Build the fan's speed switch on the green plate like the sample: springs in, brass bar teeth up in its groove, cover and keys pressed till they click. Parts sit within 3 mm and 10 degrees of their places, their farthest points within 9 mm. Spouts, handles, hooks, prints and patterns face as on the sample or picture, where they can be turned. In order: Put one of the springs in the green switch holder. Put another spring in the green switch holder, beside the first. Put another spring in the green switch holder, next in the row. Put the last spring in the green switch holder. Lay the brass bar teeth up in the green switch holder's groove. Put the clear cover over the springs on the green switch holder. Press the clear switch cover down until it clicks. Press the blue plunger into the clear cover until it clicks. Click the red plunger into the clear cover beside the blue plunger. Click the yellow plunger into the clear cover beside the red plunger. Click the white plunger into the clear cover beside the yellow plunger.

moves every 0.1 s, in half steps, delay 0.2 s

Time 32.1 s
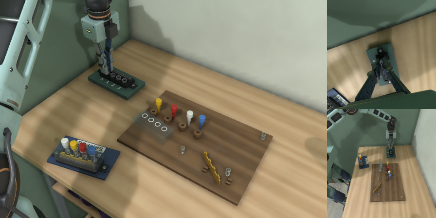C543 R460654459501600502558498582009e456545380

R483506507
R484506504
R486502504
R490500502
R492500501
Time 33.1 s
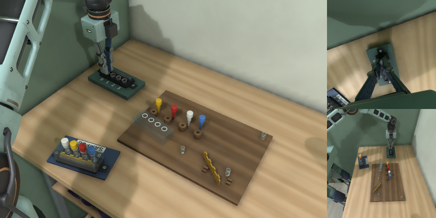C543 R460654460501600502558498582009e455545380

R498508501
R500506500
hold
R500508500
R499508503
R500506504
hold
R502506506
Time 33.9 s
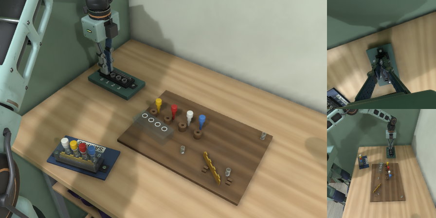C543 R460654460500600502558498582009e456546380

R503506507
R504506509
R505506511
R506506510
R505504507
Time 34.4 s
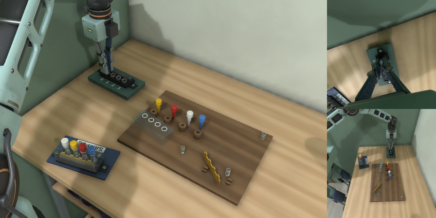C543 R460654460500600500557500582009e456547381

R504504505
R503504503502498499500
R504500500
R504498498
R501496497
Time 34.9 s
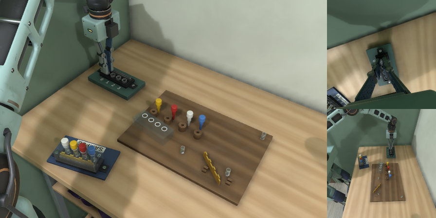C543 R460654460500600501557499582009e456546381

R501500497
R502504499
R502508499
hold
R500506500
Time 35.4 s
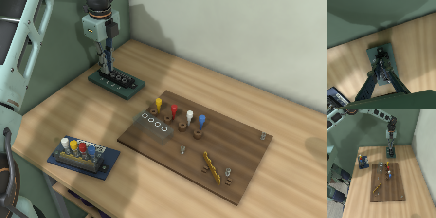C543 R460654459500600502556499583009e456545380

hold
R504506498
R504506498500500500500
R506506500
hold
R509508496
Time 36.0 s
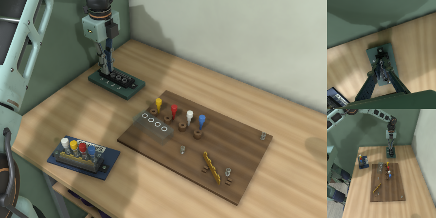C543 R460654459500600502556498583009e456545380

hold
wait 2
R508506499
hold
hold
R506504500
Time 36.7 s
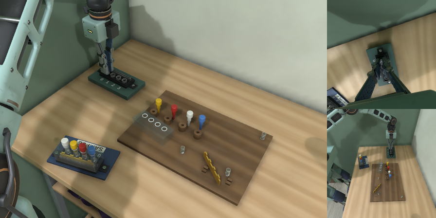C543 R461654459500600502556498583009e457545380

R504502498
R502502499
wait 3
R500500500
hold
hold
R498500501500500500512
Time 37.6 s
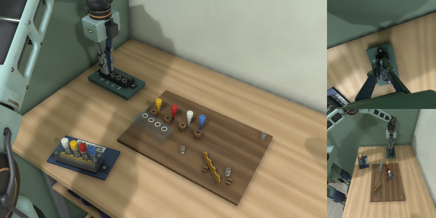C543 R460654459500600502557499582009e456545380

hold
hold
R501502502
hold
hold
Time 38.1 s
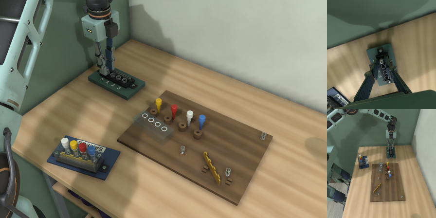C543 R460654460500600502557498582021e456545380

R500500500
R500496500
R500490500
R500484500
R500486500
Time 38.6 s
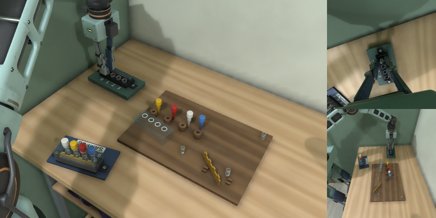C543 R460654460500600501556499583022e456545380

hold
hold
hold
R509486496500500500504
R521472489
R549474473
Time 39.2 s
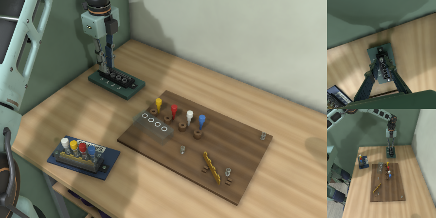C543 R460651460500600501556499583022e456544380

R574486460
R589494454
R592498451
R593498448
R592500451
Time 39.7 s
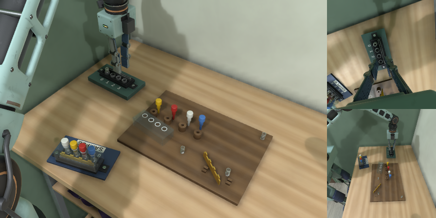C543 R476646452500600502556498583026e464536374

R590500451
R594500450497500499500
R590500451
R594500450
R592500451
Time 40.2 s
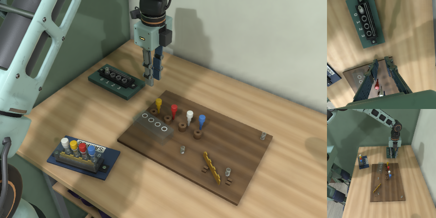C543 R501646438500600501556499583026e477532366

R594500450
R592500451
R592500451e537508480
R594500450
R592500451
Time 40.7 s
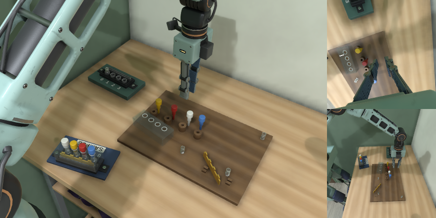C543 R527646425500600501556499583026e489532359

R594500450498500501500
R592502451
R591502453
R588502452
R588506452
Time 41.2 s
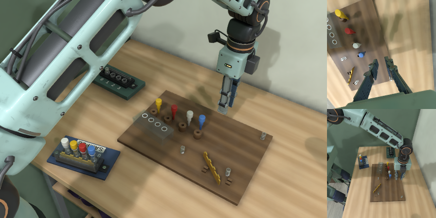C543 R550646412500600500556500583026e501536353

R580514458499498498500
R559520469
R536522483
R517514493
hold
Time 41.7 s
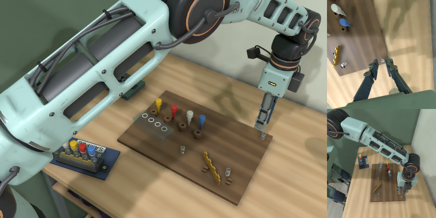C543 R574648400500600500556500583026e513546347

hold
hold
R502514499
R502528499
R500532500
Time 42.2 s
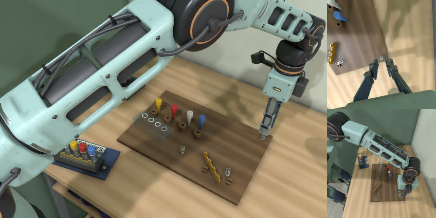C543 R577651398500600500556500583026e514548347

R500526500
R500514500
hold
hold
R500500500500500500474
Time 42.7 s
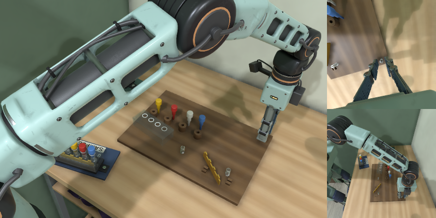C543 R577657398500600500556500583026e515551348

hold
hold
hold
hold
hold
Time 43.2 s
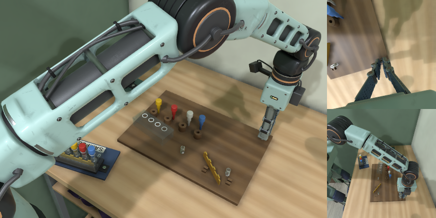C543 R577657398501600500556500583010e515551348

R500496500
R498480501
R491462504
R472446516501500502500
R449442528502500504500
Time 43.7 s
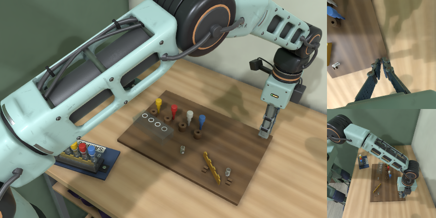C543 R577655398501600500556500583009e515550348

R427456539502500504500
R415476544502500504500
R411490546502500506500
R410496549
R410500549502500506500e459478521
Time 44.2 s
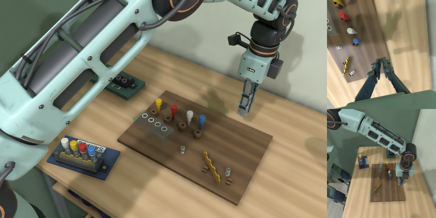C543 R562644406499600501556500583009e506538349

R410500549
R408500549504500505500
R409500547
R411500546502500504500
R410500549502500506500
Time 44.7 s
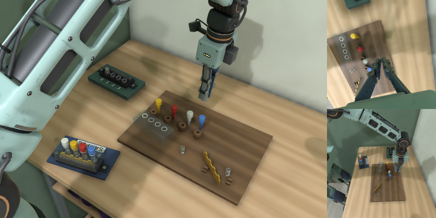C543 R536643420495600504556500583009e495532354

R408500549502500506500
R409500547504500505500
R407500548504500505500
R408500549
R408500549502500504500
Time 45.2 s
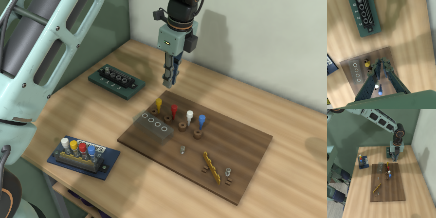C543 R509644433491599506556500583009e486530359

R410500549504500505500
R410500549504500505500
R411502546503500503500
R411504546504500505500
R418508543
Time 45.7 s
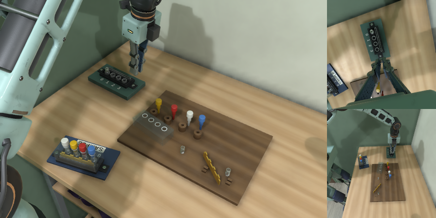C543 R483643447487599509556500583009e477531366

R442512533502500504500
R463516520
R484508509
R494504502
R500500500
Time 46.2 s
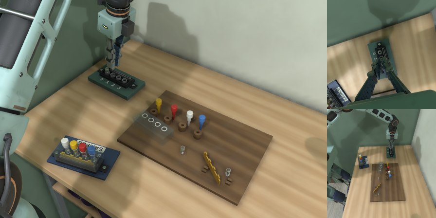C543 R467646456485598510556500583009e469536372

hold
R500502500
R500516500
R500528500
R500528500
R501522497
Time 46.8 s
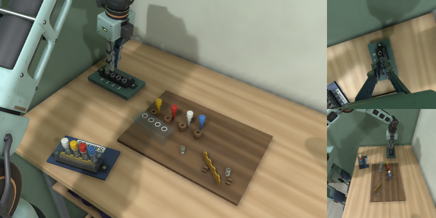C543 R466649456484598510556500583009e469537372

R501514497498500496500
R502508499495500493500
R500510500490500487500
R497506503489500483500
R496504502490500480500
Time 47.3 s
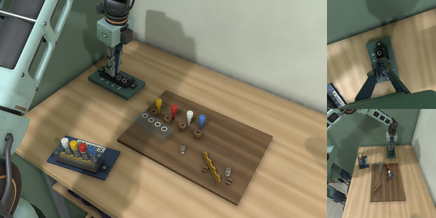C543 R466653456488599508556500583009e469539374

R496504502491500484500
R498504501
hold
R500504500500500500500
hold
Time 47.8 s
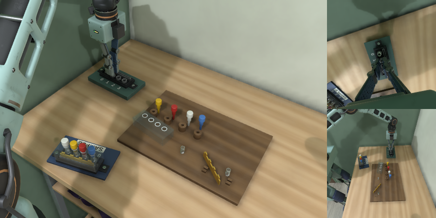C543 R466653456500600500556500583009e459543379

hold
R500500500
hold
hold
hold
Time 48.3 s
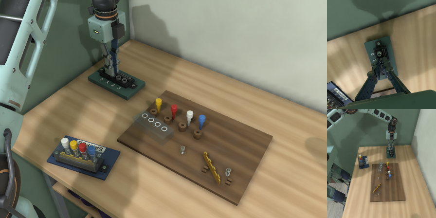C543 R466653456501600500556500583009e459543379

R500500500500500500516
hold
hold
hold
hold
R500486500
